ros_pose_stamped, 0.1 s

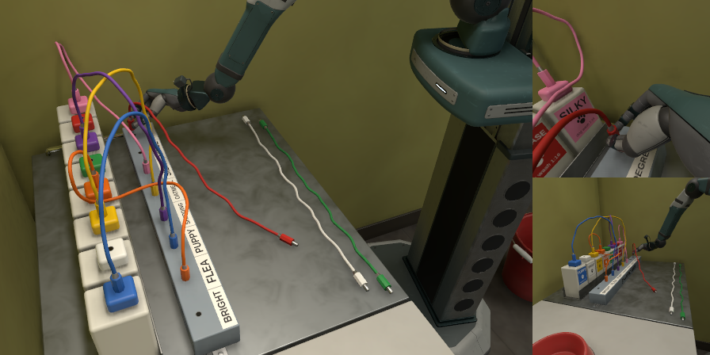R 796 -168 90, 78 37 -50, 43 -90 1, 3, tips 15 34 124, 16 58 126, 7 45 62. Base. Camera 636 862 726, -13 -76 -64, -99 16 1
pose: {position: {x: 0.7956, y: -0.1676, z: 0.0895}, orientation: {x: -0.844, y: -0.196, z: -0.487, w: 0.105}}
gripper: {position: 0.0028}
thumb: {thumb_x: 0.0151, thumb_y: 0.0340, thumb_z: 0.1244}
index: {index_x: 0.0161, index_y: 0.0584, index_z: 0.1256}
middle: {middle_x: 0.0066, middle_y: 0.0452, middle_z: 0.0621}
base: {forward: 0.0000, left: 0.0000, turn_left: 0.000}

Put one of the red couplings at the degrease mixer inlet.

pose: {position: {x: 0.7941, y: -0.1683, z: 0.0836}, orientation: {x: -0.844, y: -0.196, z: -0.488, w: 0.106}}
gripper: {position: 0.0002}
thumb: {thumb_x: 0.0184, thumb_y: 0.0466, thumb_z: 0.1203}
index: {index_x: 0.0178, index_y: 0.0469, index_z: 0.1215}
middle: {middle_x: 0.0065, middle_y: 0.0452, middle_z: 0.0620}
base: {forward: 0.0002, left: 0.0000, turn_left: 0.000}
